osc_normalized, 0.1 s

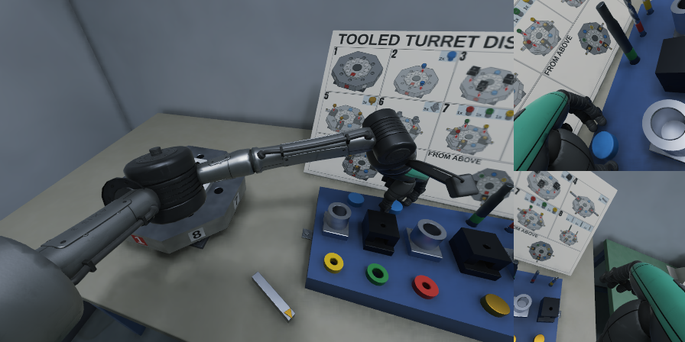R 372 -401 307, 0 1 -100, 90 -43 0, 96, tips 15 -12 123, 21 106 124, 4 106 125, -13 107 122, -28 104 102. L 531 -152 15, 0 0 -100, -71 71 0, 46, tips 15 -17 124, 24 -77 125, 7 -77 125, -10 -41 66, -21 -39 60. Base. Head 17 32. Camera 154 26 384, 72 25 -65, 29 -96 -5

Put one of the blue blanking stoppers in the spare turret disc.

[0.000, 0.000, 0.000, 0.000, 0.000, 0.000, -1.00, 0.000, 0.000, 0.000, 0.000, 0.000, 0.000, 0.000, 0.000, 0.000, 0.000, 0.000, 0.000, 0.000, 0.000, 0.000, 0.000, 0.000, 0.000, 0.000, 0.000, 0.000, 0.11, -0.001, -0.017, -0.001, 0.000, 0.012, -0.001, 0.000, 0.020, 0.000, 0.000, 0.000, 0.000, 0.000, 0.000, 0.000, 0.000, 0.000, 0.000, 0.000, 0.000]
